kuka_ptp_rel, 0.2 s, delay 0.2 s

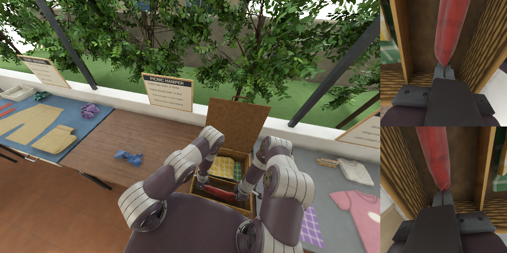R joints 7 58 37 98 11 -6 -107, 292 -223 51, -13 0 -99, 99 -3 -13, 6. L joints -32 82 -9 116 -58 -5 -2, 295 23 51, -13 0 -99, -99 2 13, 7. Torso joints 886. Base. Head 15 48. Camera 19 19 960, 64 17 -74, 26 -97 0

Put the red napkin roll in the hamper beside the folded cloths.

R: PTP_REL {A1 -0.14, A2 0.92, A3 -0.99, A4 0.42, A5 1.63, A6 0.14, A7 -1.46}
R: GRIP(6.1)
L: PTP_REL {A1 -0.14, A2 0.17, A3 0.19, A4 -0.05, A5 0.29, A6 -0.22, A7 -0.18}
L: GRIP(5.9)
